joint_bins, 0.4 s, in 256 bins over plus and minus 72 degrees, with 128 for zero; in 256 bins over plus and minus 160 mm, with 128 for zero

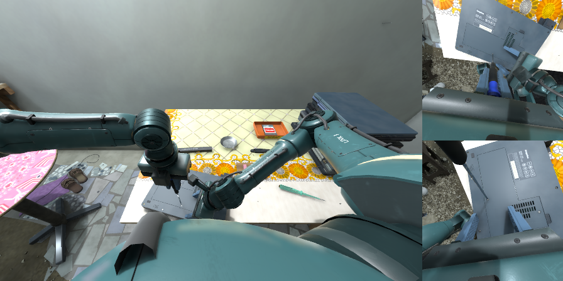R joints 69 39 -118 128 17 -50 62, 316 -34 39, 33 47 -82, 82 -57 1, 66. L joints 96 17 -99 115 92 -81 72, 332 4 192, 1 1 -100, -44 -90 -1, 17. Torso joints 382. Base. Head -20 45. Camera 105 -28 573, 67 -24 -71, -34 -94 0

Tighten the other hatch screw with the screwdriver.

128 128 128 128 128 128 128 152 130 126 126 127 129 130 218 0 128 128 128 128 128 128
